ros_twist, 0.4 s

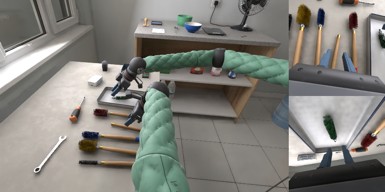R 975 -383 57, 61 20 -77, -30 95 1, 32. L 830 -190 59, 56 -1 -83, -3 -100 0, 37. Camera 680 309 577, 14 -79 -59, -98 -20 4

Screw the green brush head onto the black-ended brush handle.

right_twist: {linear: {x: 0.003, y: 0.003, z: -0.062}, angular: {x: 0.00, y: 0.00, z: 0.00}}
right_gripper: {position: 0.032}
left_twist: {linear: {x: 0.007, y: -0.001, z: -0.084}, angular: {x: 0.00, y: 0.00, z: 0.00}}
left_gripper: {position: 0.037}
